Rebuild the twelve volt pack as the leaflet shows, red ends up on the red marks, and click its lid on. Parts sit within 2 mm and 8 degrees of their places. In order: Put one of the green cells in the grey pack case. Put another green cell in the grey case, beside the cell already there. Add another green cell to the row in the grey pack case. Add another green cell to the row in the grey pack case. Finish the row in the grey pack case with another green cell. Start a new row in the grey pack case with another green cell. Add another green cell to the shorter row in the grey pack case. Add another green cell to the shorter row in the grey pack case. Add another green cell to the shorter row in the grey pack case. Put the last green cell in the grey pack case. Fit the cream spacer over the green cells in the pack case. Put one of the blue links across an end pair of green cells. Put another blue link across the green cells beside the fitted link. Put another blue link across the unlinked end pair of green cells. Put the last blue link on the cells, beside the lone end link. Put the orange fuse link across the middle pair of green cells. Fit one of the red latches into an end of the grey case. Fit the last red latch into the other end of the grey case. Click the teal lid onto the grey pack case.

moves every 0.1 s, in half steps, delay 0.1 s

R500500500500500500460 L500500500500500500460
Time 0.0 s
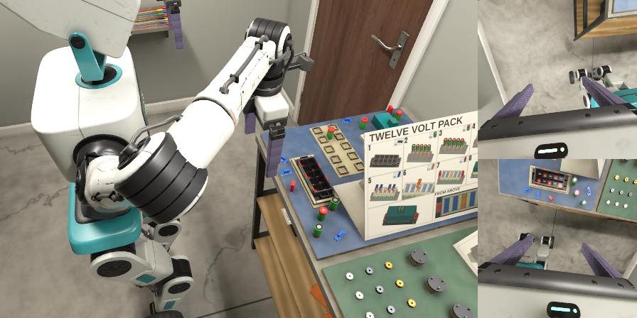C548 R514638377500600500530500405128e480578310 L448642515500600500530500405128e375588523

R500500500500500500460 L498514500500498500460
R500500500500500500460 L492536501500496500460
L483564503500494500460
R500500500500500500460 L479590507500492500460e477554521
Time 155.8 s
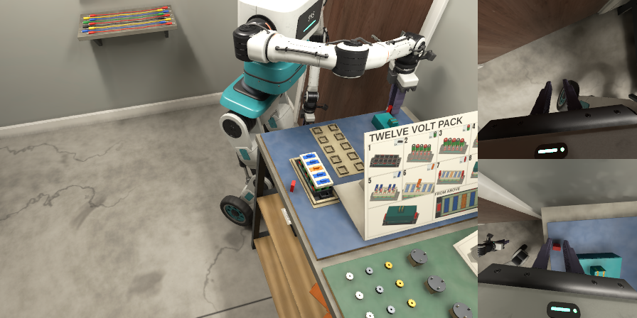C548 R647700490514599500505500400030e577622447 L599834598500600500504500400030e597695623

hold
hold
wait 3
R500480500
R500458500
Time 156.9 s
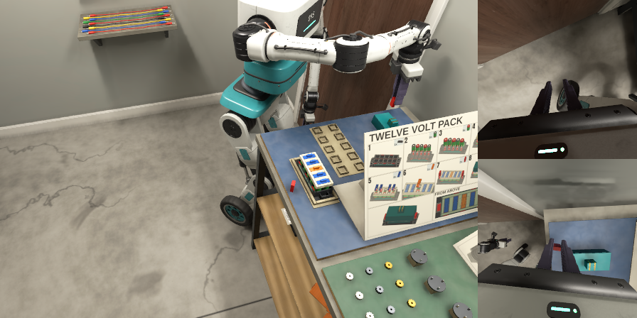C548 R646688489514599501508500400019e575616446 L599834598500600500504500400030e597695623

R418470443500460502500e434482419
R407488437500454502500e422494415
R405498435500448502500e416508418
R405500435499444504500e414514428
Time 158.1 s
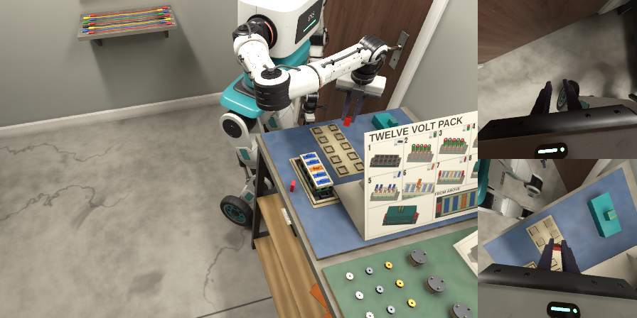C548 R589680452505599513595499469019e519620409 L599834598500600500504500400030e597695623

R403500432500448502500
R403502432498452502500
R405504435498458502500
R416508442500466502500
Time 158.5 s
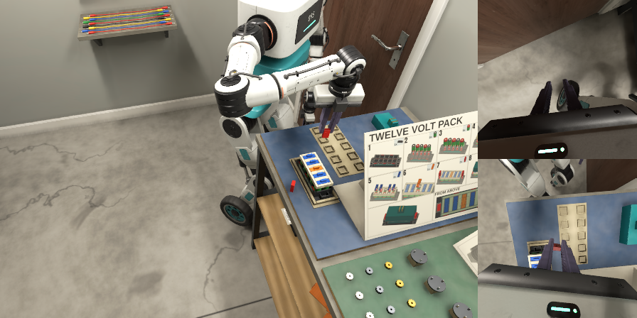C548 R568680438500599514600499508019e496624409 L599834598500600500504500400030e597695623

R443528461500478502500
R473546480500488502500
R493548493
R500538500
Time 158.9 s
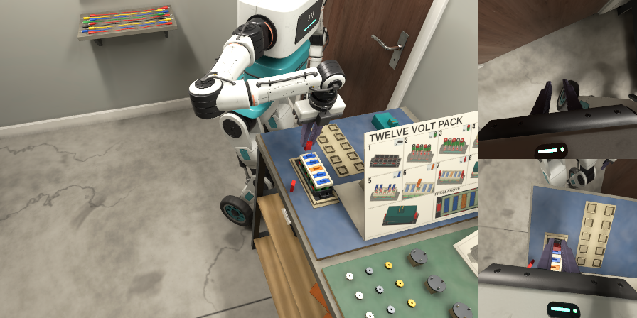C548 R555685429497599514597500526019e483628412 L599834598500600500504500400030e597695623

R500522500
hold
hold
hold
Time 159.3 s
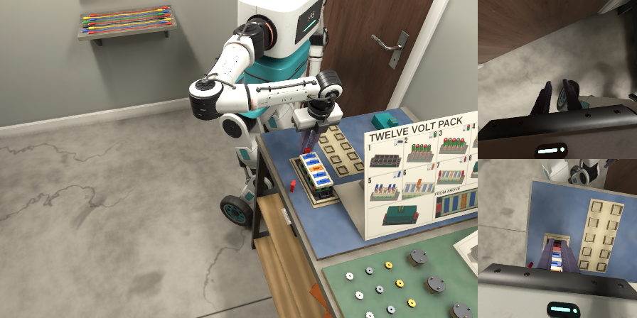C548 R555690429497599513597500526019e483629412 L599834598500600500504500400030e597695623

hold
hold
R500500502
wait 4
R500502502
R500506502
R500510500498498500500
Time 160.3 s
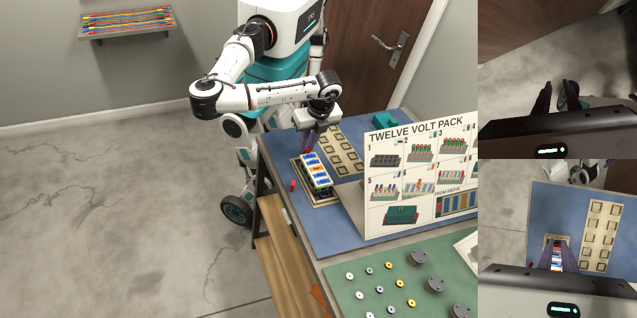C548 R555691429497599513597500526019e483629412 L599834598500600500504500400030e597695623

R500510500
R500510498500500500500
R500510498
R500510498
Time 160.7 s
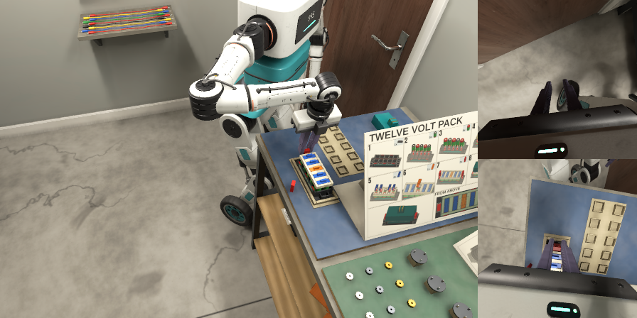C548 R555693429497599513596500527019e483629412 L599834598500600500504500400030e597695623

R500510500
R500510500
R500510502
R500510502
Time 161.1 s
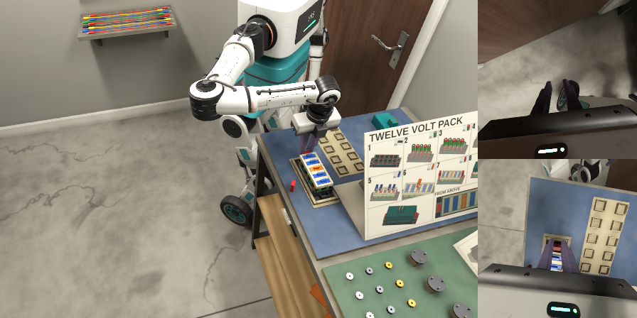C548 R555695429497599513596500527019e483629412 L599834598500600500504500400030e597695623

R500510500
R500510500
R500508500
hold
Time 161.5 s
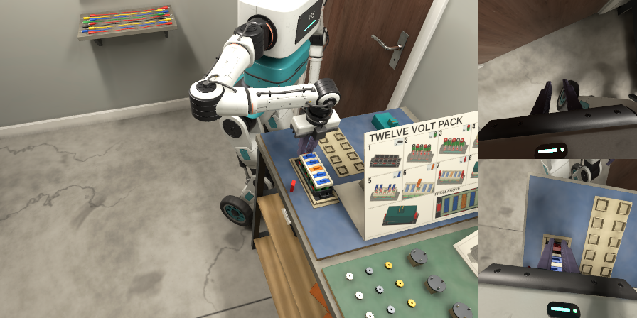C548 R555697429496599513596500527019e483630412 L599834598500600500504500400030e597695623

hold
hold
R500500500500500500510
R500500500500500500505
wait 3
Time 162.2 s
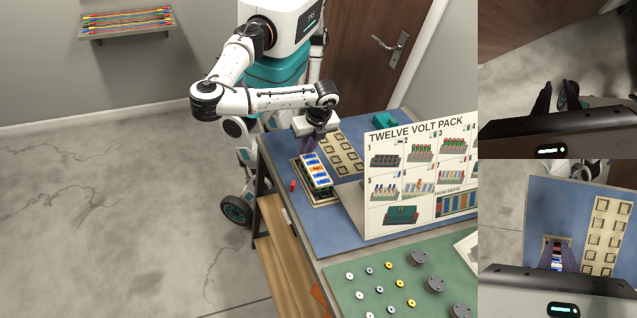C548 R555698429497599513596500527020e483630412 L599834598500600500504500400030e597695623

hold
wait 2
R500480500
R500458500
R500444500498504500500
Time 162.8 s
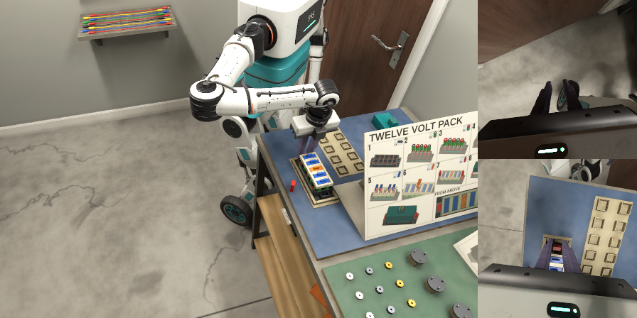C548 R555695429497599513596500527024e483629412 L599834598500600500504500400030e597695623

R501442496498514500500
R503454480494534499500
R504470462490554500506
R501486454488564500500
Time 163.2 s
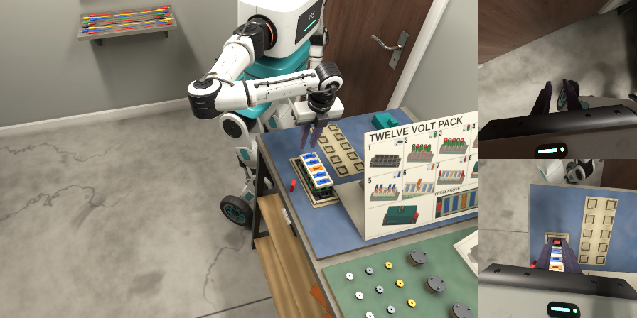C548 R555685427499599510599500514024e482628413 L599834598500600500504500400030e597695623

R501498452488568502500
R499502455487568504500e500496502
R495504457487568504500e502492502
R490504460487570506500
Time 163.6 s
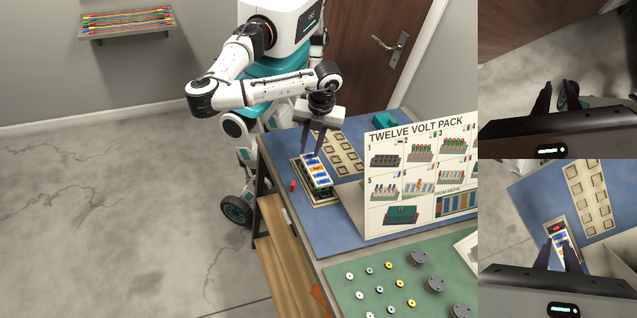C548 R555683417500600502594500465030e481628413 L599834598500600500504500400030e597695623

R484504463489570508500
R481504467490568511500
R477504468492568511500
R472504471492570511500
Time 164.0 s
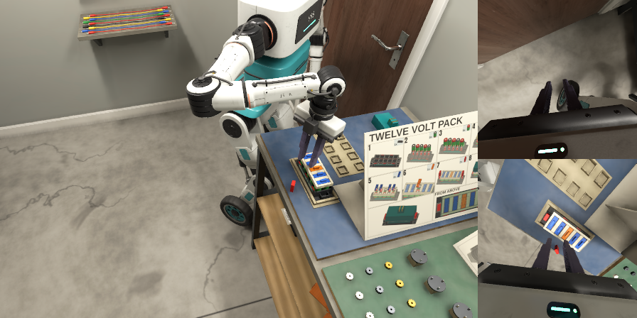C548 R552684409493600495563500422030e482627413 L599834598500600500504500400030e597695623

R468504475494570511500
R465508476496568514500
R465514478498568514500
R473524482498562514500
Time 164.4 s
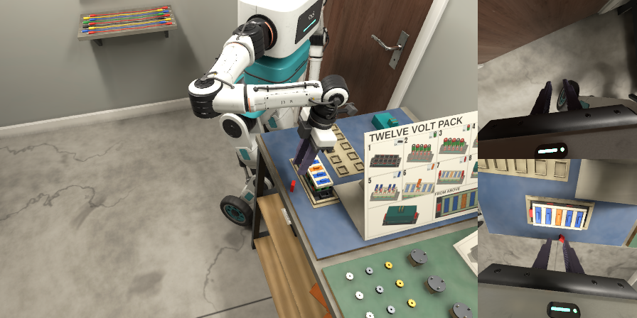C548 R545685404482598498515501401030e483628412 L599834598500600500504500400030e597695623

R478530486500554512500
R487528494501540508500
R494524499499526504500
R498514502500512502500
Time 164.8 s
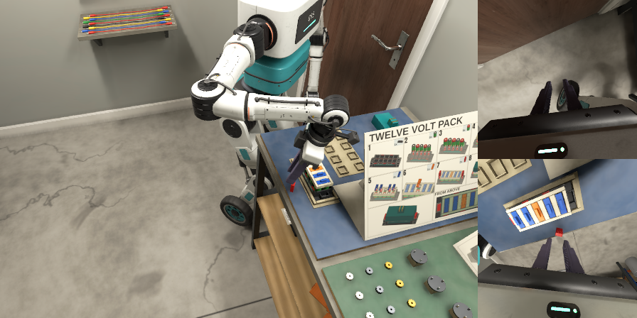C548 R540691401474596507475500403030e484629412 L599834598500600500504500400030e597695623

R500504500
hold
hold
R500514500500500500500
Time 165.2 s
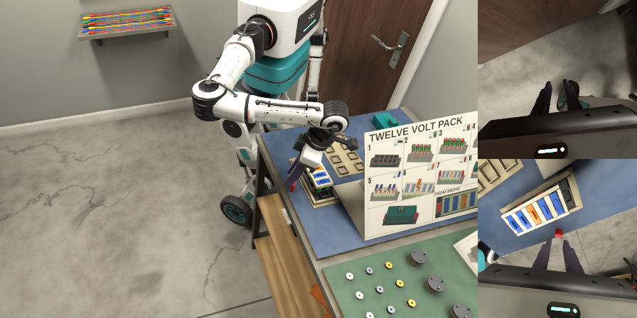C548 R540692401474596508470500405030e484629412 L599834598500600500504500400030e597695623

R500528500
R500532500
R500526500
R500514500
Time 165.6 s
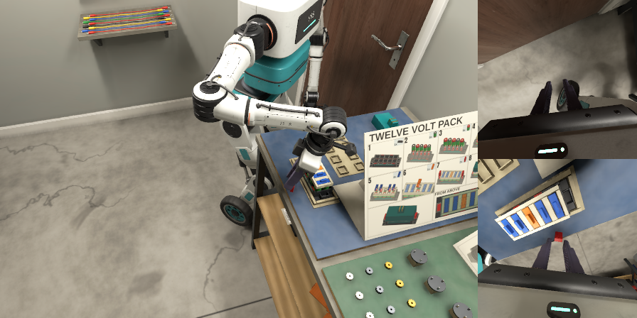C548 R540698401474596508469500405030e484630412 L599834598500600500504500400030e597695623

R500504500
hold
R500500500500500500470
hold
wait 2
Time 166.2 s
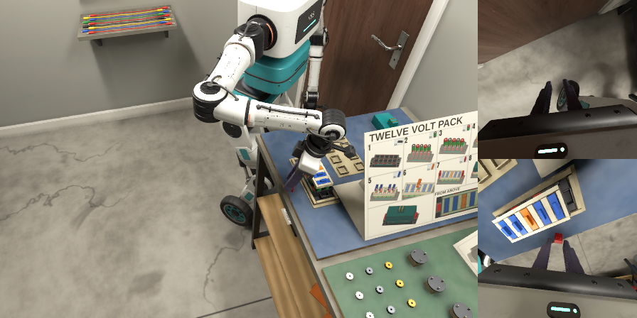C548 R540699401473596508469500405024e484630412 L599834598500600500504500400030e597695623

hold
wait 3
R500486500500492500500
R500470498500480500500
R501460496500464500500
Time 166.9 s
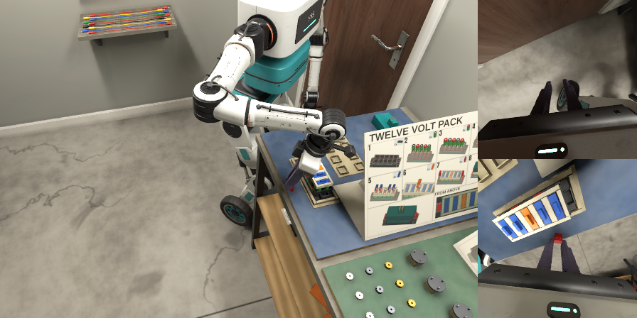C548 R540698401473596508472500404019e484630412 L599834598500600500504500400030e597695623

R503458494500448500500e502488500
R507456493500438500500e502486502
R509458491500434500500e502488500
R514462490500432500500
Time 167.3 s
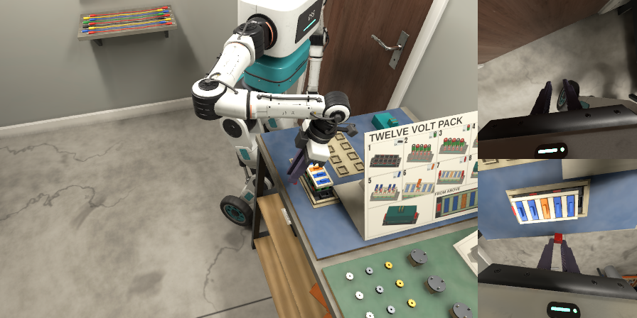C548 R540689400473596498508500400019e485628412 L599834598500600500504500400030e597695622

R518468489500430502500
R524474488500430502500
R529478484500432500500
R533486483500432498500
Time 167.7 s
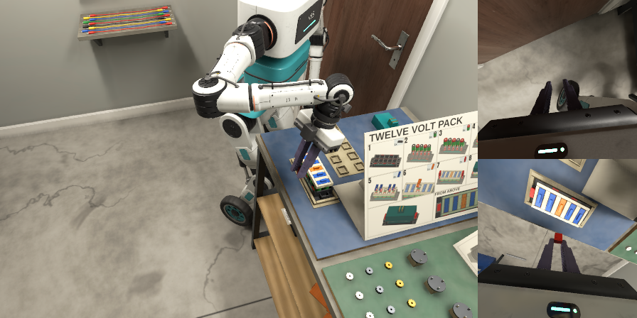C548 R544682397477596484556500417019e486626412 L599834598500600500504500400030e597695623

R537494484500432498500
R539498484500430500500
R541498484498430500500
R543498484498432500500
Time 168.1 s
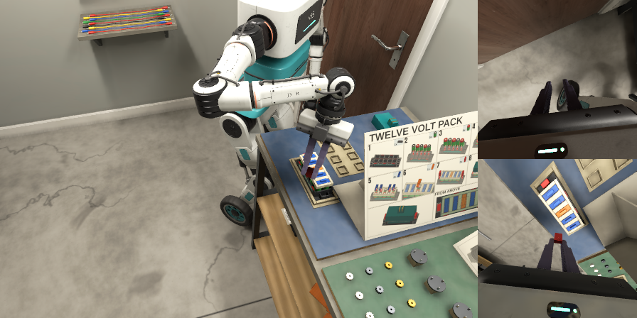C548 R552680393488596476590500456019e486626411 L599834598500600500504500400030e597695623

R545498485500432500500
R547504483500434500500
R547512483500442498500e502496500
R532526489500460498500
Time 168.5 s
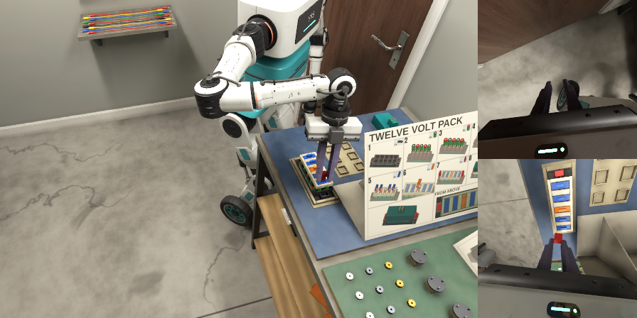C548 R562680390501596472600501506019e487627411 L599834598500600500504500400030e597695623

R515540496500478498500
R502544500
R500536500500498500500
R500520500
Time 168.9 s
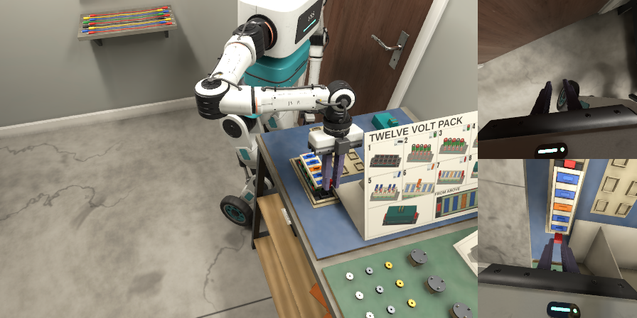C548 R566687388507596474597500526019e486627411 L599834598500600500504500400030e597695623

hold
hold
R498500500
hold
